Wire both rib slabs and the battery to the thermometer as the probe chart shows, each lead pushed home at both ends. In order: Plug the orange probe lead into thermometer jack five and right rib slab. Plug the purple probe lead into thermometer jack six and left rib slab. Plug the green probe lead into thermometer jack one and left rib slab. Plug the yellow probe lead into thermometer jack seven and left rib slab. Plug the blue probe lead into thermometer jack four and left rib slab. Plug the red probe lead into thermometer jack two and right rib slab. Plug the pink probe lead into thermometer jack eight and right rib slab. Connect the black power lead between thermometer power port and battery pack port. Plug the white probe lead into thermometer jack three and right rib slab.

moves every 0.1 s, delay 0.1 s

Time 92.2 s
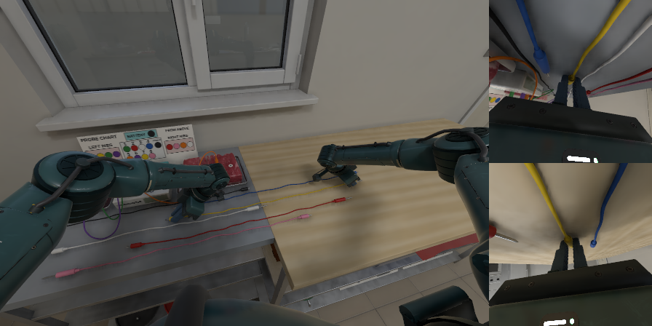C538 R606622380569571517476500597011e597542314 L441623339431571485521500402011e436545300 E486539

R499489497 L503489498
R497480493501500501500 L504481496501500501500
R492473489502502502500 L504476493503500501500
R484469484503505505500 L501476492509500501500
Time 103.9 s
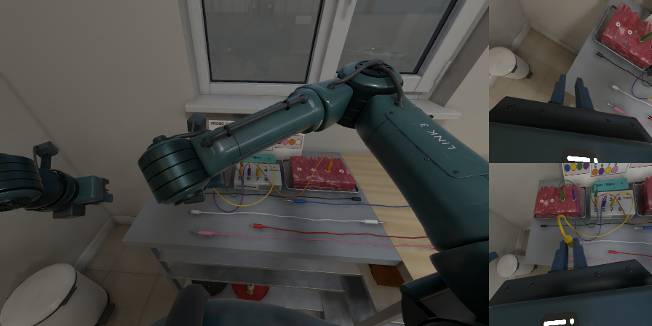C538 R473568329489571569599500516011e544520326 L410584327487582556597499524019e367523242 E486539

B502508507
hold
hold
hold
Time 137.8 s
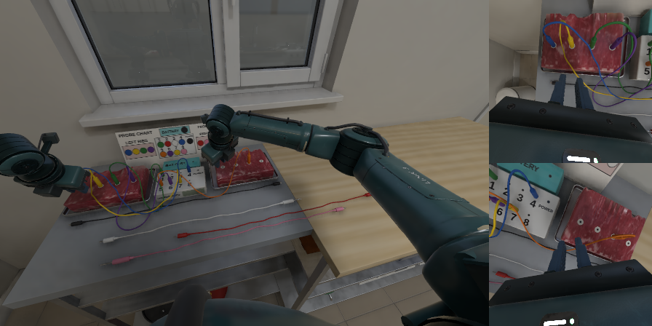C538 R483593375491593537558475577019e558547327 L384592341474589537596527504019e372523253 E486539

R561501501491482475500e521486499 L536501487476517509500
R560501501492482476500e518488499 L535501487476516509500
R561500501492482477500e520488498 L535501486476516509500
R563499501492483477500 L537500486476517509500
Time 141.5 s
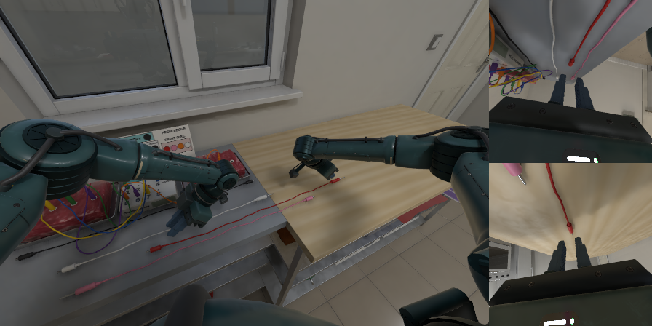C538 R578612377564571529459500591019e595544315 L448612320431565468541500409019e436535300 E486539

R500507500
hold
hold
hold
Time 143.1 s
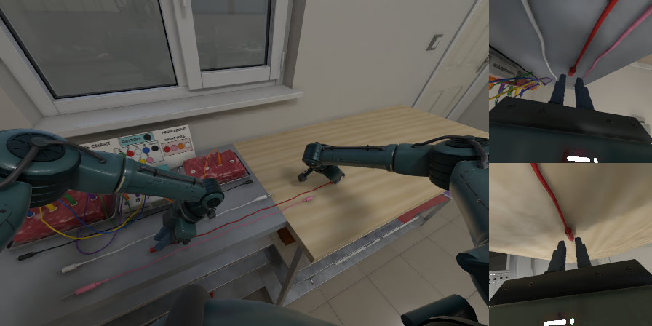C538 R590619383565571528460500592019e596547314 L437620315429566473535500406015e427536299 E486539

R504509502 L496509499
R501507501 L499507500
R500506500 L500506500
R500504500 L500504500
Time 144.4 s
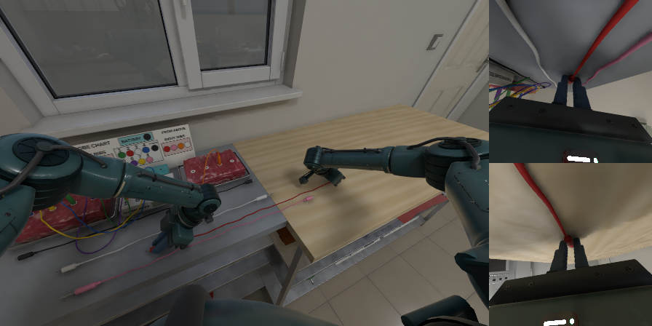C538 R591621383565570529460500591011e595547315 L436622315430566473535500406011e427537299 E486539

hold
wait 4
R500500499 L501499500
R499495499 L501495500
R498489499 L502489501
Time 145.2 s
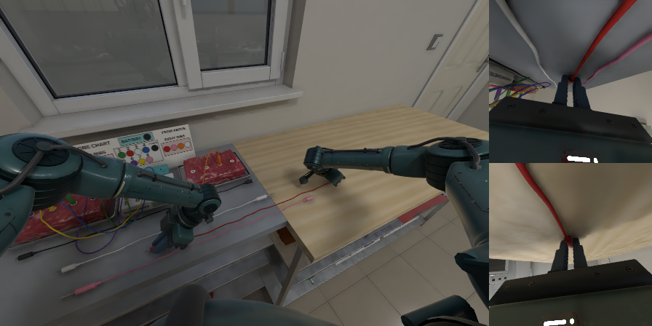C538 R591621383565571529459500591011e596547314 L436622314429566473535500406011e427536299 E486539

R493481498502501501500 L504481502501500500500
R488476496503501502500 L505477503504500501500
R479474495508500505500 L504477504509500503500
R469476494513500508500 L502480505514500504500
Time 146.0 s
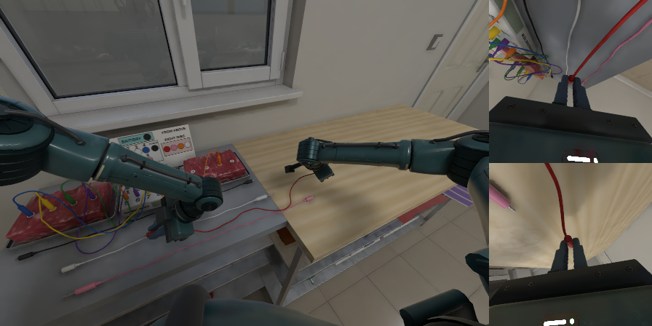C538 R566604378548570553468458585011e601543311 L436608318423564500535542416011e427522297 E486539

R447488490520504521500 L492494506529497503500
R445487490518505523500 L493493505529496502500
R444487489516507524500e485507510 L492492505529495500500
R443487489514508525500e480505513 L492492505529495499500
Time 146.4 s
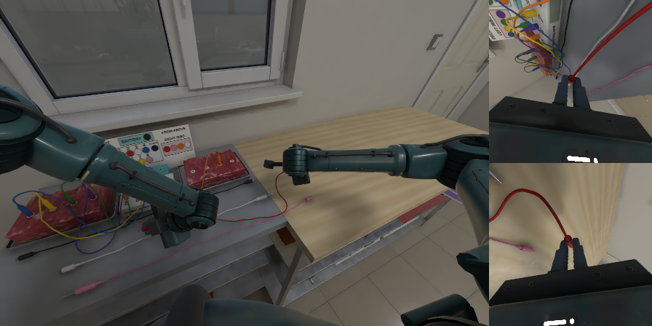C538 R542598374530566569494429570011e596546314 L433604321421557522537574444011e427518296 E486539

R443488488511508526500 L492492504528494497500
R441490487509509527500 L492492504528492495500
R442494486506510527500 L492493504527491493500
R441496486503510527500 L492493504526490492500
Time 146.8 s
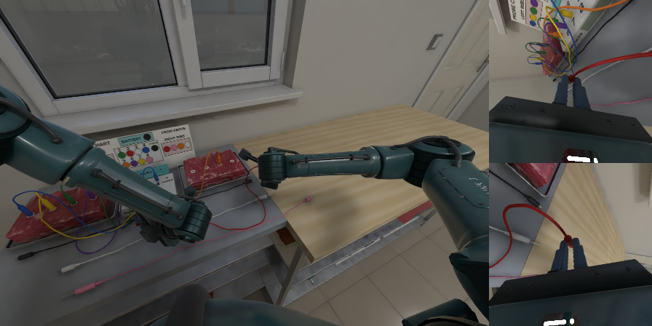C538 R517594368513564575532425558011e584552320 L429601323421550535547587483011e424517295 E486539

R441497486500509528500e466516509 L491494503525490489500
R441499485497509528500e466515507 L491495503524489486500
R442499484495508528500e467517504 L491497503522489484500
R443499485493507528500e470518501 L491499503519489482500
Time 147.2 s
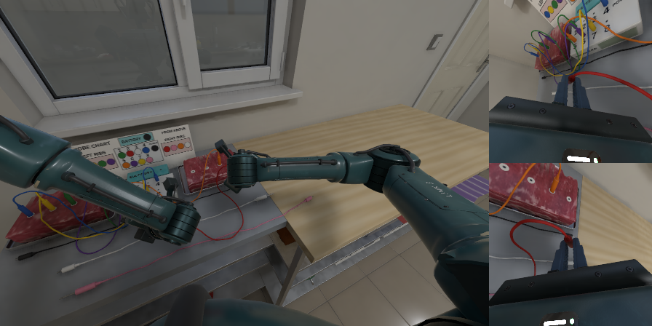C538 R491593361495569572567448553011e569559323 L425599324425552541563574522011e416516293 E486539

R444499485491505528500e473518499 L491500503517490479500
R446498487491504527500e475517497 L492500503516491477500e457506479
R450498496491503523500e477514497 L493501503514492476500e449516473
R455498507492502519500 L493501504513493475500e448519467
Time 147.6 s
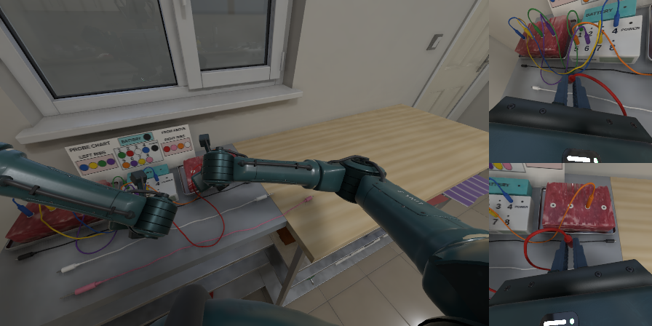C538 R468592357472572564584486553011e557566322 L422599325439565545578542547011e398519284 E486539

R463499523495501513500 L492499507512495476500
R470499537498500507500 L492496510510496477500
R476501544499500503500 L489491519508498482500
R480504544 L486486528505499487500
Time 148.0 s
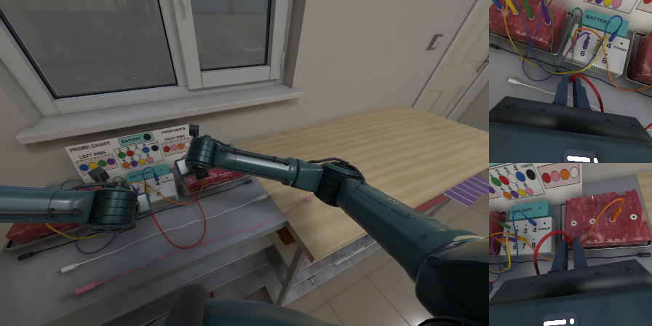C538 R454592370464572560586500552011e547566322 L418597331459575552583507556011e382522269 E486539

R486507536501499500500 L482482538503499493500e494493490
R491509527 L480480545e503490501
R494508519 L479484549e507495508
R497506511 L479492548500501500500e510500513
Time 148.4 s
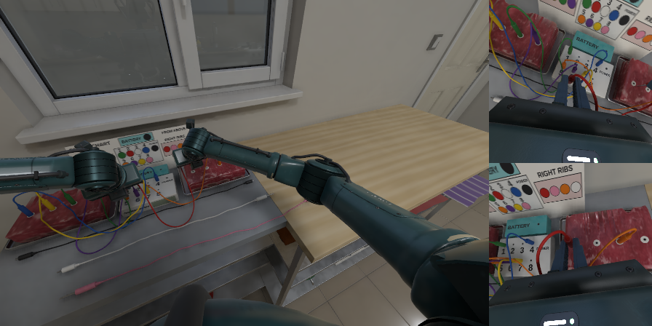C538 R448596382463571560585501552011e538564322 L409589349463576554582500557011e382520268 E486539

R499503505 L480504544e511506516
R500501502 L484515537e512513518
L489524525e510515515
L493528515
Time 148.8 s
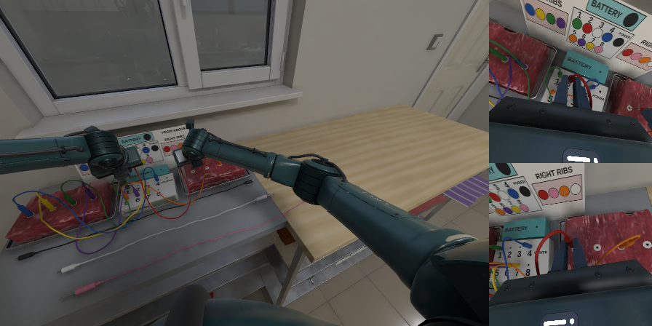C538 R448596384463571560585500553011e538564321 L401594365463576554583500556011e386524275 E486539

L497527508
L500524504
L500517501
L500510500
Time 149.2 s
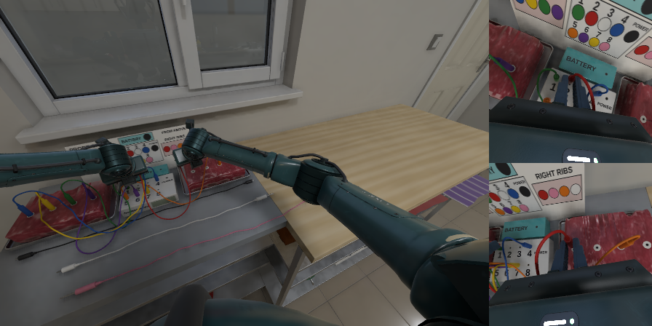C538 R448596384463571560585500553011e538564321 L400604367463576554583500556011e388530278 E486539

L500505500
hold
hold
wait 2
R501502500 L503502501
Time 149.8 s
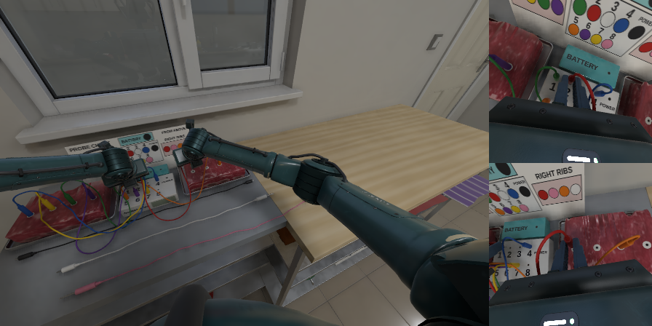C538 R448596384463571560585500553011e538564322 L400605367463576554583500556011e388531278 E486539

R502505500 L505504501
R502506500 L503505501
R501505500 L500505500
R500504500 L500505500
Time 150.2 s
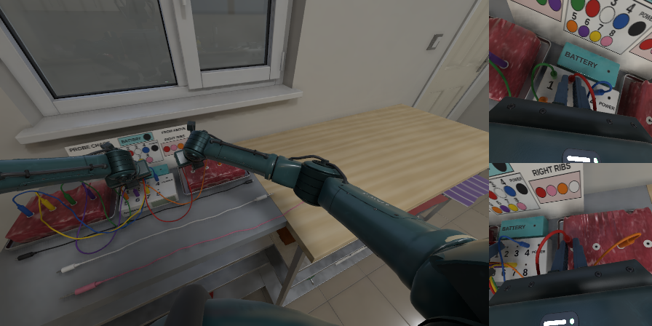C538 R449598384463571560585500553011e538565321 L402607368463576554583501556011e389532279 E486539

R500504500 L500505500
R500503500
hold
hold
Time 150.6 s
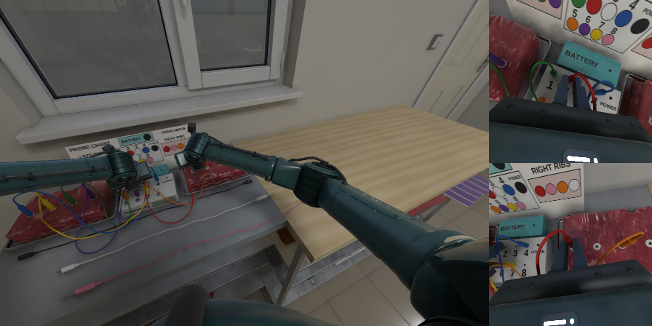C538 R449599384463571560585500553011e538566321 L402608368463576554583500556011e389533280 E486539

hold
R501507500 L500509500e503502503
R501513500 L500515500
R501516499 L500512500
R501517499 L500509500
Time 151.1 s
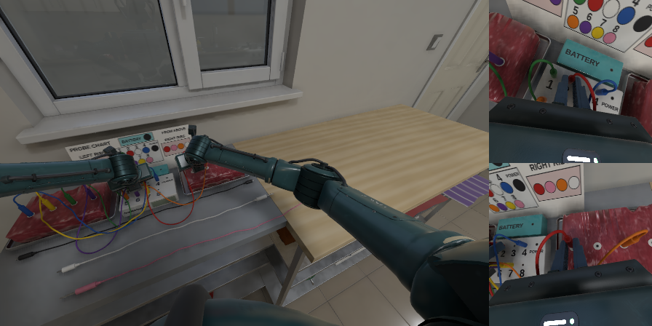C538 R449602384462570561585500553011e538568321 L402611368463575555583500556011e390534281 E486539

R500518500e499503498
R501520500
R501515500 L500507500499500499500
hold
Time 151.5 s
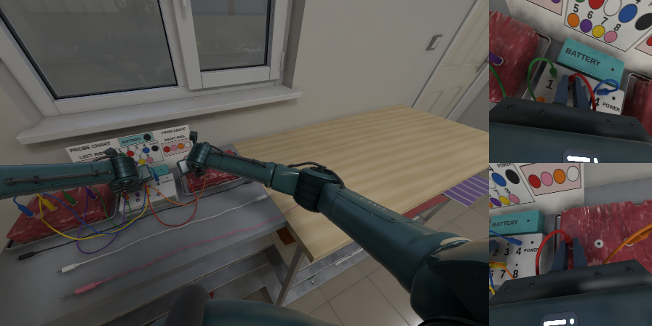C538 R449607384462570561585500553011e538569320 L402611368463575555583500556011e390534281 E486539

hold
R500504500 L500503500
R500500500 L500499500
L500498500
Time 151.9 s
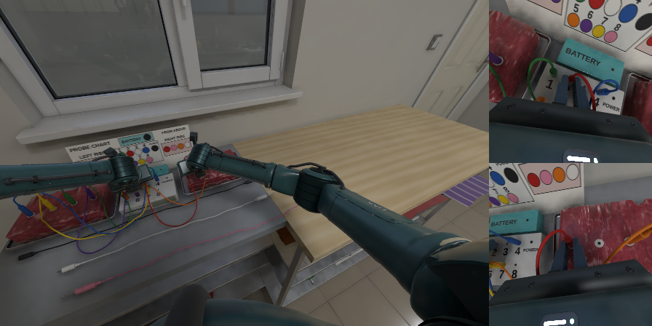C538 R449607384463570560585500553011e538568320 L402611368463576554583500556011e390534280 E486539

R501499500
hold
hold
R501504499 L500498500501500500514
R501508499 L500498500501500500508
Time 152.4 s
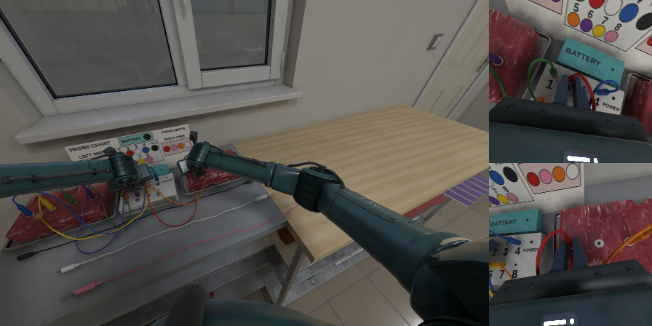C538 R449607384463571560585500553011e538568320 L402611368464576554583500556011e390533280 E486539

R501509499
hold
R501506500
R500504500498500499514
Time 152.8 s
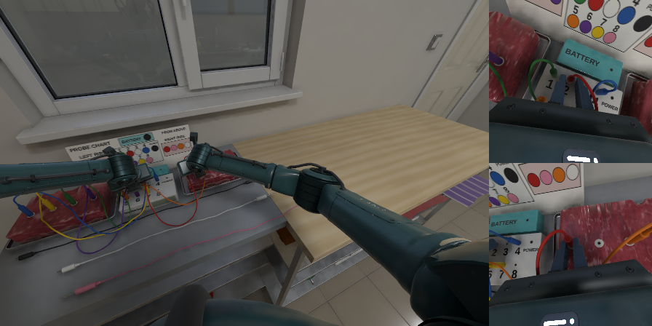C538 R449607384462570561585500553011e538569320 L402610368464576555583499556019e390533280 E486539

R500503500499500499508
hold
R500499499
hold
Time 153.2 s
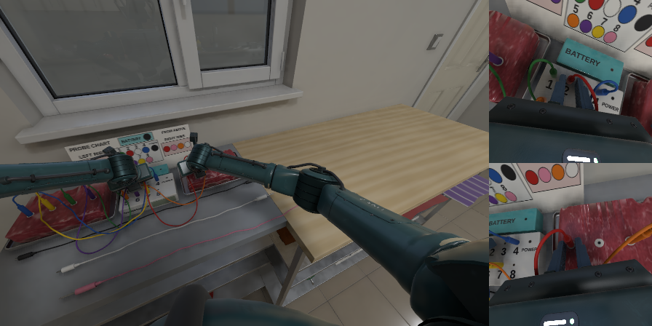C538 R449607384463571560585500553019e538569320 L402610368464576554583500556019e390533280 E486539

hold
hold
hold
R502495497 L502496496
R505489492 L505489492
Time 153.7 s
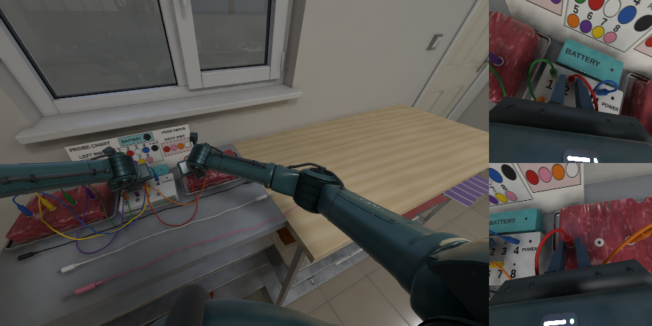C538 R449607383463571560585500553019e539569320 L402610367464576554583500556019e389533279 E486539

R509479486 L509480487
R514473481499500499500 L512473483499500501500e494479491
R520472478498498496500 L513470480496502502500
R526474477497495492500e525484508 L513472478493506502500
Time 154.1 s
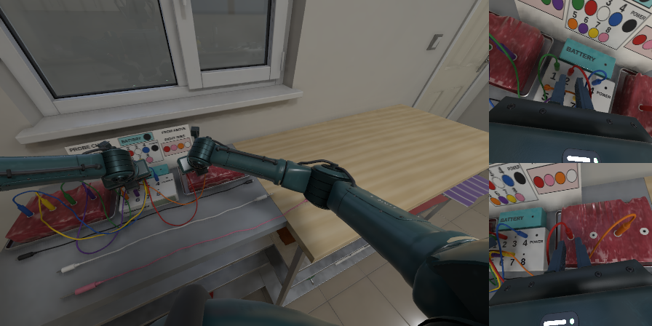C538 R455597376464572559584498554019e547567322 L407599360463576553584502555019e387525276 E486539

R533483479494491486500 L510481478489510504500
R540492482492488481500 L507489479485514506500
R544499485490486478500 L505496481481517507500
R546501486489484476500 L504499481479519507500
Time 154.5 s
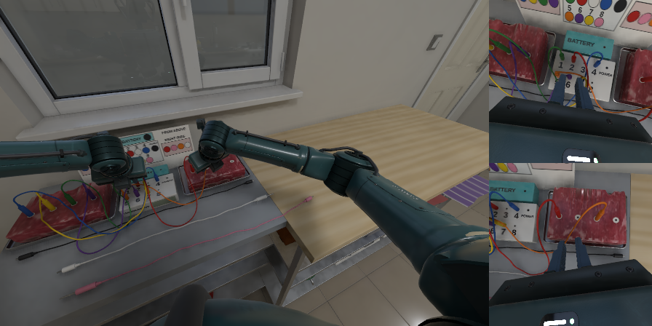C538 R471592368475585546573485567019e557559325 L410593351467584544592518535019e385519273 E486539

R547502486489483475500 L504501482479519507500
R547502487490484475500 L504501482479519508500
R548501488490484475500 L503500482479519508500
R549500488489484475500 L502500482479520507500e508493505
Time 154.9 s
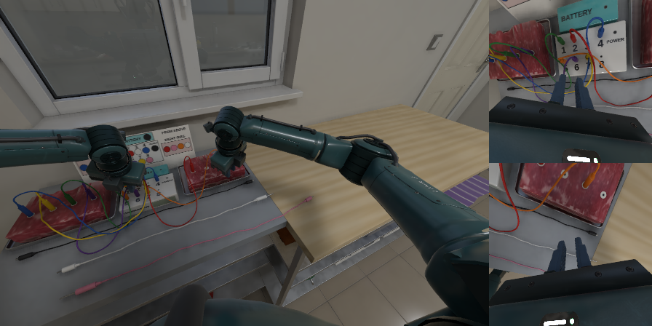C538 R492593362500595530546474585019e563553326 L412594343466591525594535499019e388516274 E486539

R551500487489484474500e514478502 L502499482479520507500e510493507
R555499486490484474500e517467501 L502499481479519508500e510494507
R560498486490484475500e521460499 L502499480479519508500e510495508
R563498485489484475500e522458496 L502499480479519508500e506498505
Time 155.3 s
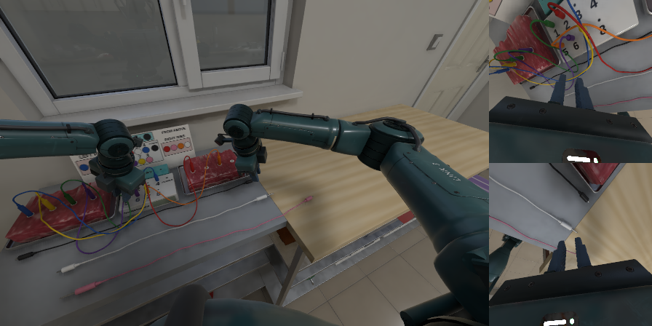C538 R515593356530593519514476596019e571540326 L413593335461592507583539461019e392513277 E486539

R565497485489484475500e520457493 L502498479480519508500e510496507
R565497485489485475500e518458491 L502498477479520508500
R562497486490486477500e514469491 L503497476479520508500
R554497488491487479500e517482491 L503497477479519508500
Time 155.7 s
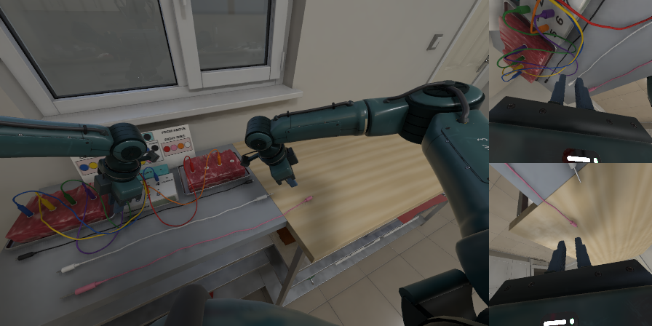C538 R542592349557580516486490599019e579524322 L414592325450586493562530428019e396511280 E486539

R540497492494491485500 L502497477479519508500
R526498495496494490500 L502497477480519508500
R513499498 L502498479481517507500
R503500499499499498500 L502498483484514506500
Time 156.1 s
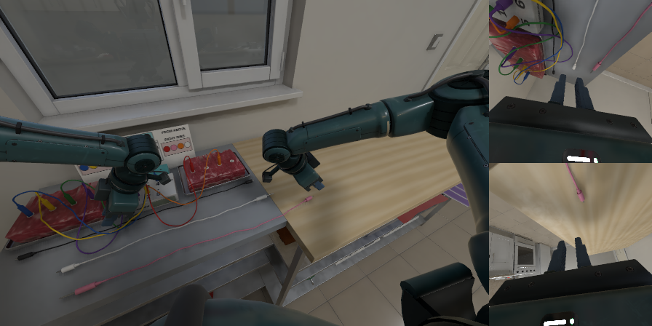C538 R554591347568571518475499597019e584522320 L415591316437576484536511407019e400511283 E486539

R500500500 L501498487488511504500
L500499492492507503500
L500499496496503502500
hold
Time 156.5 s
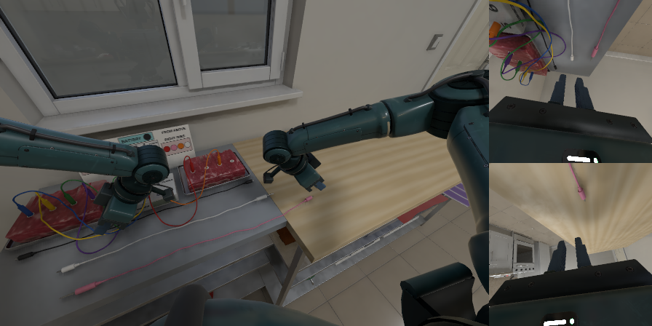C538 R554591347568571518475500597019e584522320 L415590311431570482525500403019e403511284 E486539

L500500500
hold
B500499501
B498495511
B495487528
B493479543
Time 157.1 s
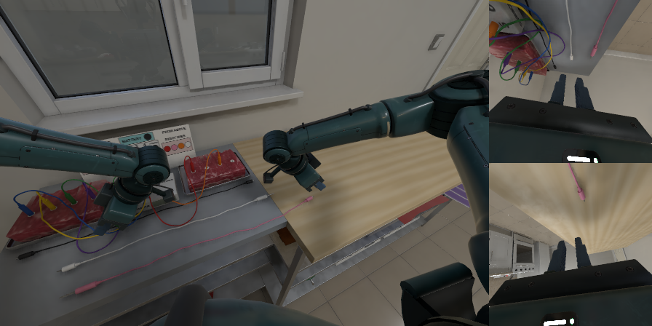C538 R555591347568571518475500597019e584522321 L415591311431570482525500403019e403511282 E486539

B492475549
B493477546
B495484533
B498493514
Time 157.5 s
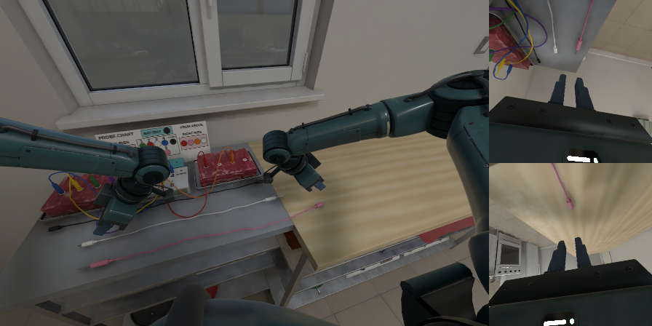C538 R554591347568571518475500597019e583522321 L415590311431570482525500403019e402511283 E486539

hold
hold
hold
hold
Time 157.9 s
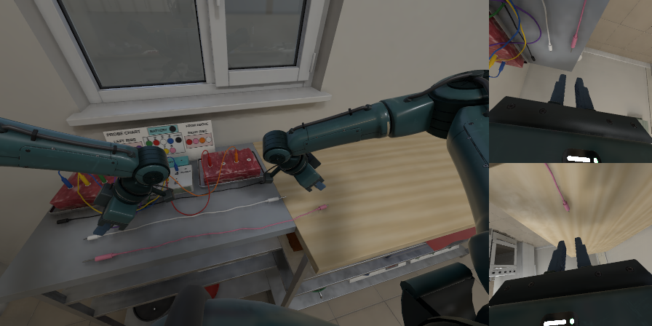C538 R554591347568571518475500597019e584522320 L415590311431570482525500403019e403511284 E486539

hold
R500514500 L500515500
R500529500 L500530500
R501535500 L501536500
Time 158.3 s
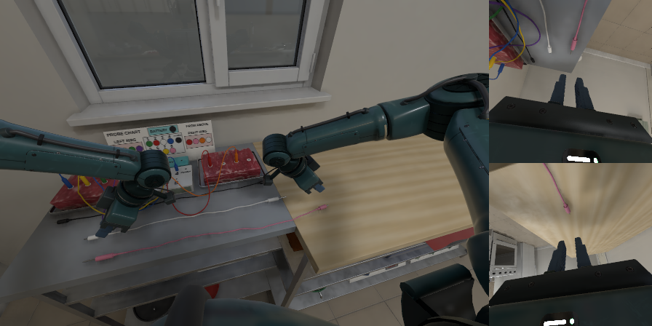C538 R554597347568571517475500597019e583526321 L415597312431570482525500403019e403515286 E486539

R501535500 L501536500
R500534499 L501536500
R500531499 L501533500500501499500
R500520500500500500500 L501521500
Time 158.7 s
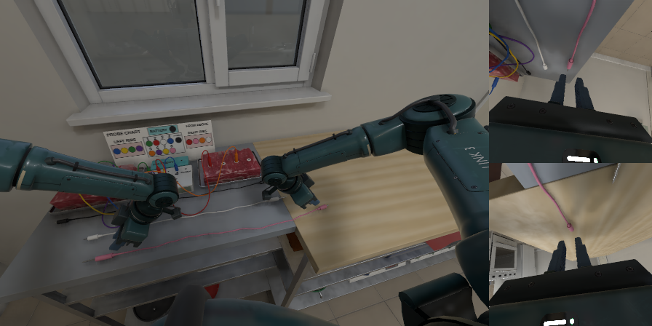C538 R555611347568571517475500597019e580534323 L416612311431570482525500403019e405525290 E486539

R500507500
L500500500
hold
hold
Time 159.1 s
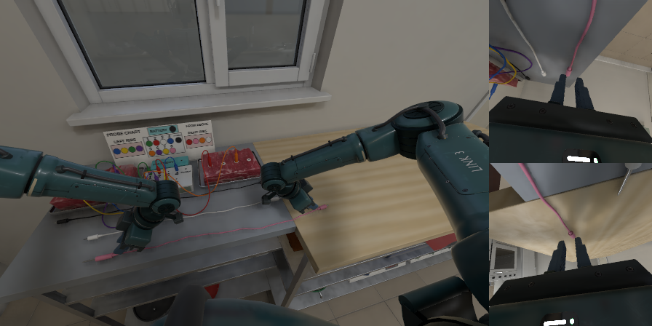C538 R555613347569571517475500597019e579535324 L416614312432571483524500403019e405526290 E486539

R507502502500498500500e505497498 L492502498
R515505504500495500500e510496496 L484505496e484508492
R520508505500493500500 L478507495e479513489
R521510505500492500500 L476509495e480509488
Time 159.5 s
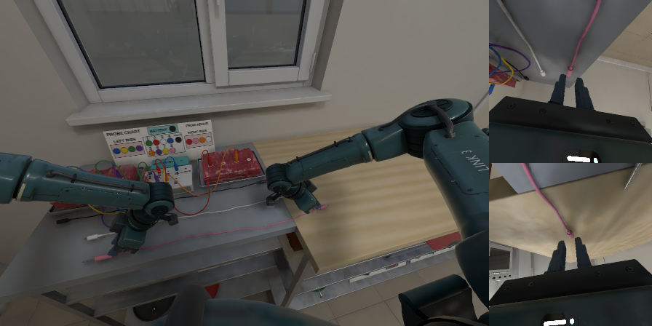C538 R560615348567571522469500595019e583534322 L410616310432571483525500403019e400529287 E486539

R519512505500493500500e517507492 L478511496e481512488
R514511505500496500495e514510493 L484511497500500500495e486514491
R508510502500498500500e508511496 L490511498e491513494
R503509501 L495509499e497507498
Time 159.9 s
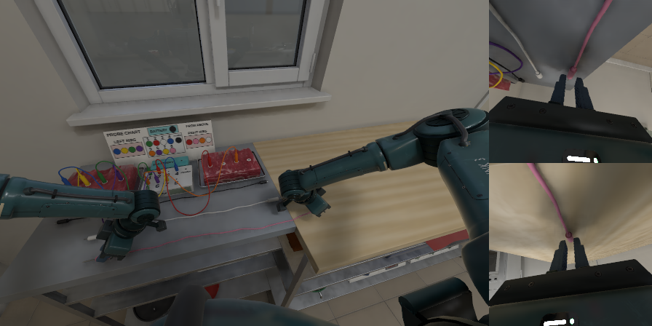C538 R566620350566571526463500593014e589537319 L402620309432571482525500403014e394534283 E486539

R501507500 L498508499
R500506500 L500506500
R500504500 L501504500
R500503500 L501503500
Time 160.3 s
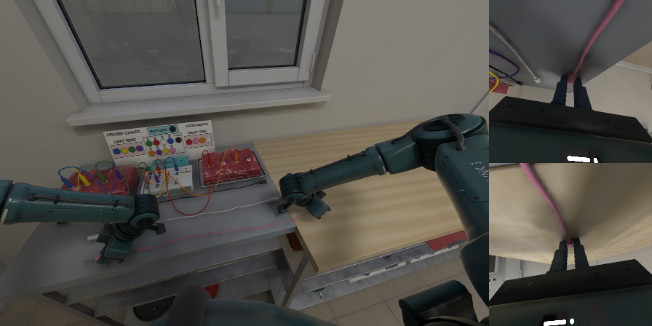C538 R567622350566570527462500593014e589539320 L402623309431571482525500403014e394536284 E486539

hold
hold
R500502500 L501502500
R500501500499500501486 L501501500500500499486
hold
